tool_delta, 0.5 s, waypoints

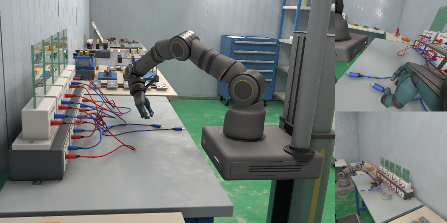R -45 405 1389, 52 84 -16, -28 0 -96, 12, tips 14 22 91, 14 57 92, 5 37 62. Base. Camera 439, 1 26 97, 100 -5 0

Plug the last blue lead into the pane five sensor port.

R498500540500501500501t500500500i500500500m500500499 B500500500
